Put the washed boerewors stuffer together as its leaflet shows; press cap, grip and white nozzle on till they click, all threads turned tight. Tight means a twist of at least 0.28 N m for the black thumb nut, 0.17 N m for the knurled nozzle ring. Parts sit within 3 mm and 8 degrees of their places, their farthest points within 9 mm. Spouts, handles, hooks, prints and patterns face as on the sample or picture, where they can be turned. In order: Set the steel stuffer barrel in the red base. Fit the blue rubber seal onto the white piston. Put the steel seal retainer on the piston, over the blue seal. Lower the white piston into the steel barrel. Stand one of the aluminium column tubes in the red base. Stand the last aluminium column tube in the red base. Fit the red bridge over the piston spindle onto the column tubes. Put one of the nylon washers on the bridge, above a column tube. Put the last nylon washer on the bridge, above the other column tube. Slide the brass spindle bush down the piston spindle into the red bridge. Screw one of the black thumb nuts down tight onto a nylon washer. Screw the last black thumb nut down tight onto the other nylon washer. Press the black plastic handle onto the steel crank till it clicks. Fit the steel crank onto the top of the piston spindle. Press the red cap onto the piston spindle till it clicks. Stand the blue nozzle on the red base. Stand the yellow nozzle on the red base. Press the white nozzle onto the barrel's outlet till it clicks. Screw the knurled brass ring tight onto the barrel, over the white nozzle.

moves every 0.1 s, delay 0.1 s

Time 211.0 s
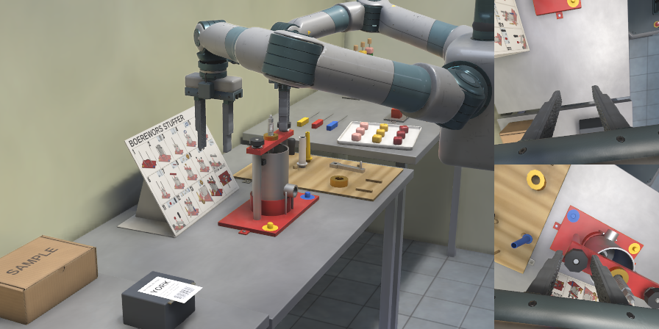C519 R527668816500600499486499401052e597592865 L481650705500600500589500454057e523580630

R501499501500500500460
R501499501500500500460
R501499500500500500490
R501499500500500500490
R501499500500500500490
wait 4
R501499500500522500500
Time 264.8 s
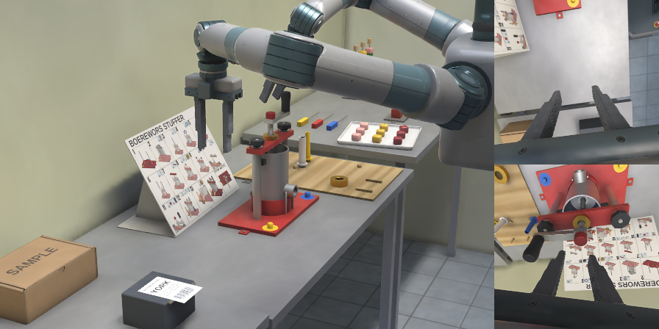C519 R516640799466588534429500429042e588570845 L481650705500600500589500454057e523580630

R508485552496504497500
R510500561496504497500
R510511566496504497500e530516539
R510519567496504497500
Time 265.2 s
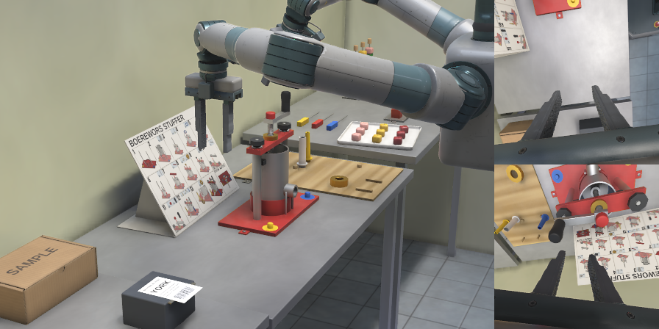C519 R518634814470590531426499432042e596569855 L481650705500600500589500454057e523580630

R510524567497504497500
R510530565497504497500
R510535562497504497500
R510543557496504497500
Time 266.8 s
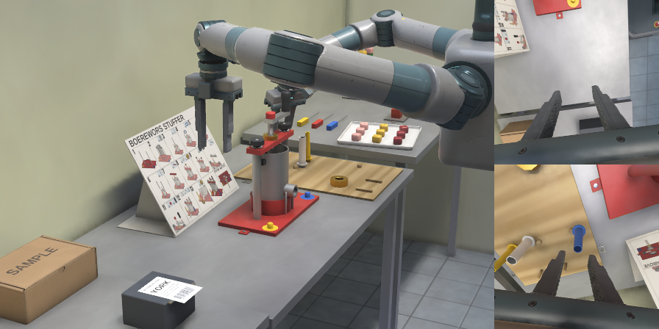C519 R525692861486597521417500444042e612606878 L481650705500600500589500454057e523580630

hold
hold
R501504500
R501510500
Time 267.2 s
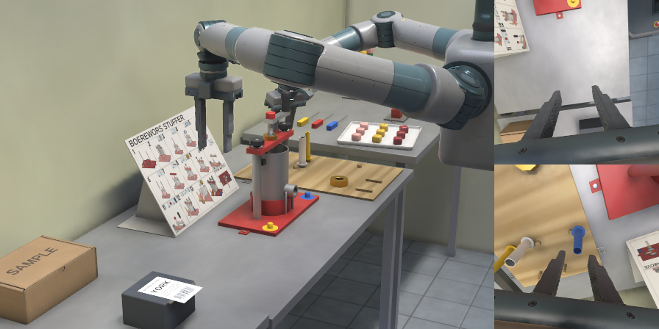C519 R525693861485597521417499444042e612607878 L481650705500600500589500454057e523580630

R501520500
R501528500
R501530500
R501528499e493514496
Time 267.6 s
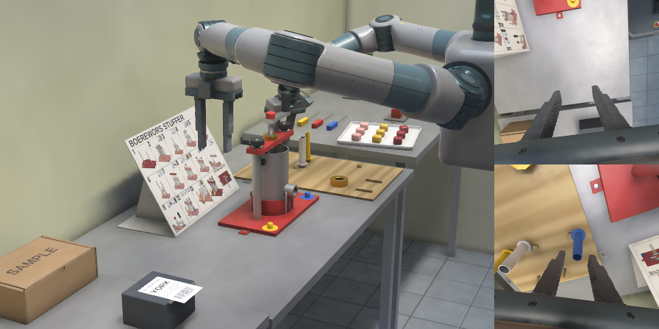C519 R525700861485597521417500444042e611610878 L481650705500600500589500454057e523580630

R501521500
R501514500
R501507500
hold
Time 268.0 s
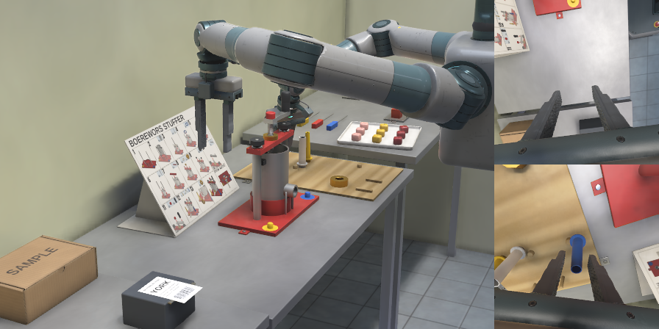C519 R525707861485597521417500444042e610613877 L481650705500600500589500454057e523580630

hold
R501500500500500500460
R501499500500500500460
R501499500500500500464
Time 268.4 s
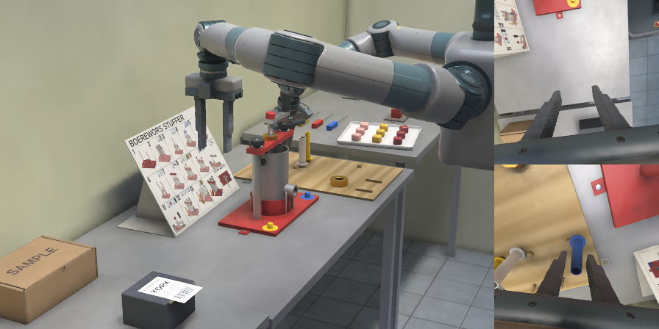C519 R525708861485597521417500444021e610614877 L481650705500600500589500454057e523580630

hold
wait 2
R501492500500499500500
R502485499
R505474496500498500500
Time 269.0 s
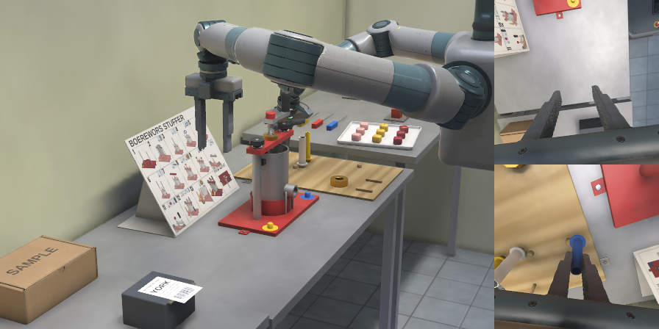C519 R525707861485597521418500443018e610614877 L481650705500600500589500454057e523580630

R511468490500497500500
R519470480500496500500
R528476471500496500500
R537484461500496499500
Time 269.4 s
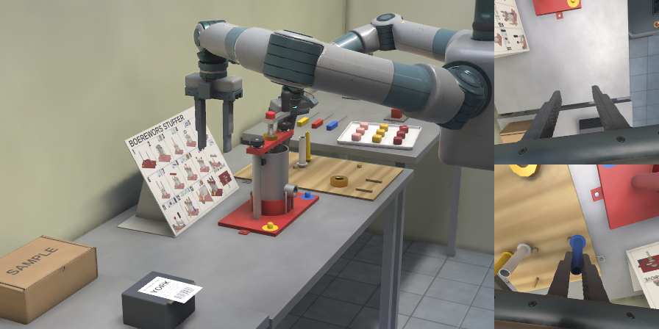C519 R528698857484597521420499441018e612609878 L481650705500600500589500454057e523580630

R542488453500495499500e508491504
R543489446500494499500e503490501
R540489442500494499500e495492497
R531488441499493500500e487492492
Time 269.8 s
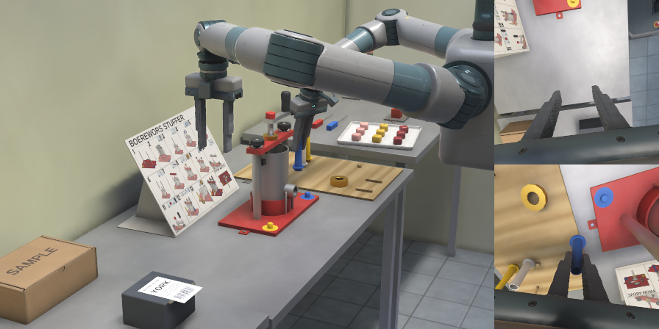C519 R541693842483596520423500436018e616605880 L481650705500600500589500454057e523580630

R520488443499492500500 L501499500
R508490452499493499500
R499496463499494499500
R494509476500494499500
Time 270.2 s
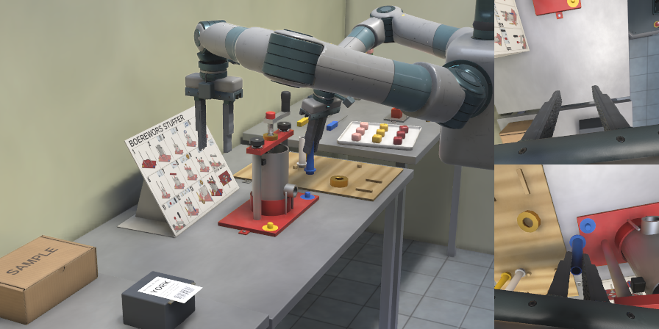C519 R547690824482597518429500430018e611602877 L481650705500600500589500454057e523580630

R495522486500495500500
R497527494500496501500
R499524498
R501515499
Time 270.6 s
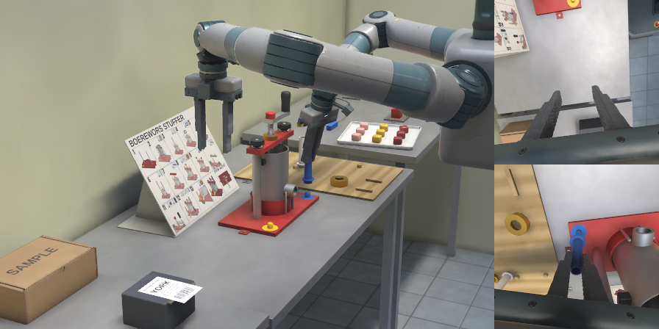C519 R545696819481597517432500426018e605606874 L481650705500600500589500454057e523580630

R501507499500499500500
hold
hold
hold
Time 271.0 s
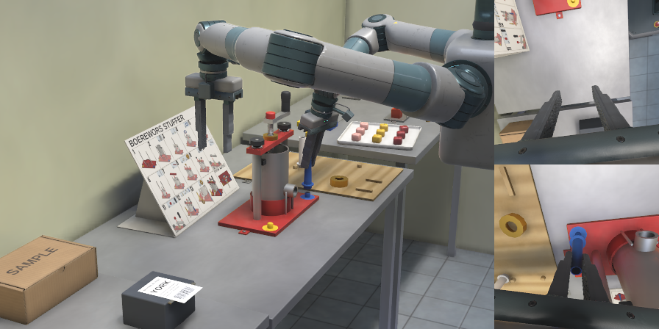C519 R545699819481597517433500425018e605609874 L481650705500600500589500454057e523580630

hold
R501500501
R501501501
R501502500
R501503500
R501505500
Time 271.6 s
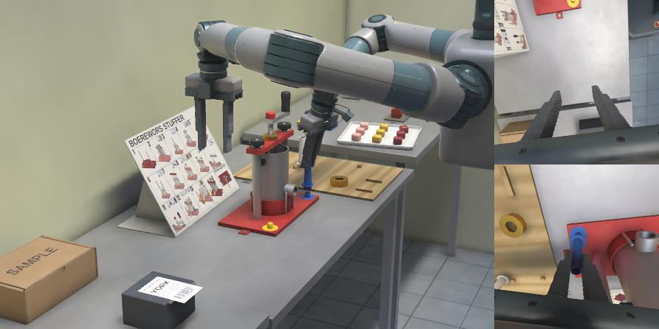C519 R545700819481597517433500425018e605609874 L481650705500600500589500454057e523580630

R501505500
R501506500
R501505501
R502506501
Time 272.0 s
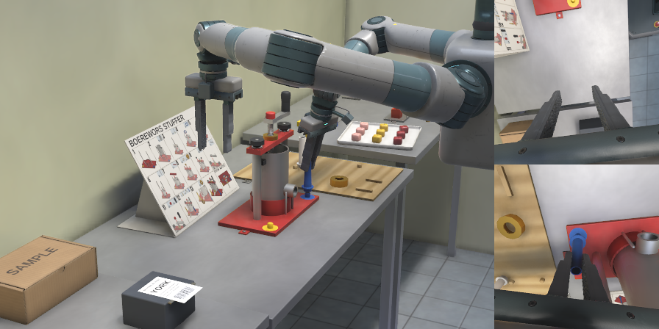C519 R545702819481597517433500425018e604610873 L481650705500600500589500454057e523580630

R502506500
R502506500
R501506500
R501506500
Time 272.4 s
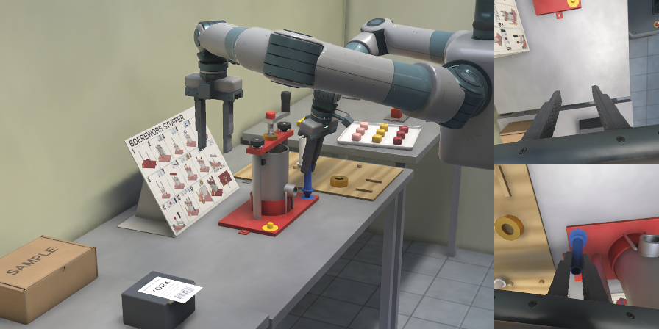C519 R545704819481597517433500425018e604612873 L481650705500600500589500454057e523580630

R501505500
R501504500
R501503500
R501502500
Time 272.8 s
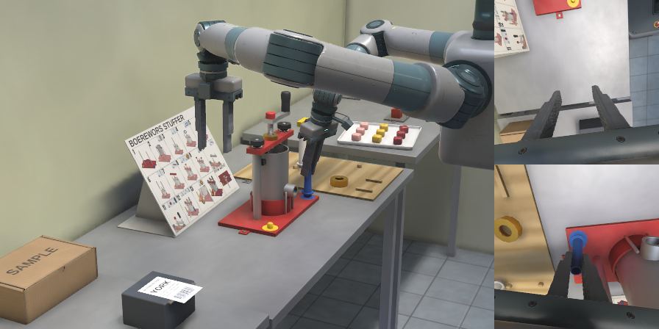C519 R545706819481597517433500425018e604613873 L481650705500600500589500454057e523580630

hold
hold
hold
R501499500500500500515
hold
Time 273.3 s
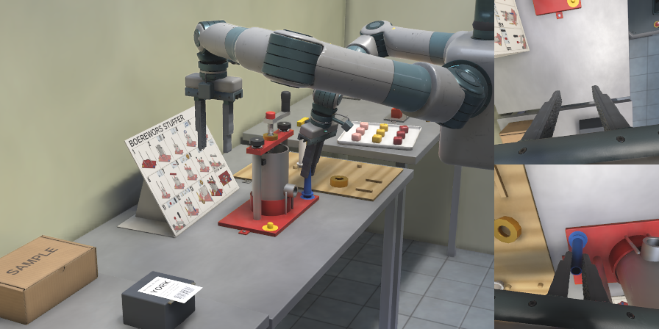C519 R545707819481597517433500425018e604614873 L481650705500600500589500454057e523580630

hold
hold
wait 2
R501493500
R501485501
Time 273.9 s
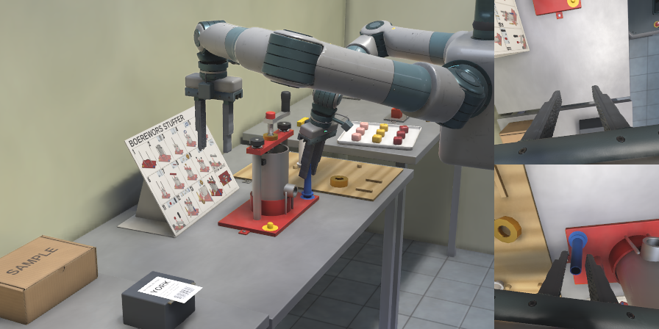C519 R545707819481597517433500425033e604614873 L481650705500600500589500454057e523580630

R502471504500501501500e505480503
R502460510500502500507e510472506
R503456521500504500500
R504458533500506500500
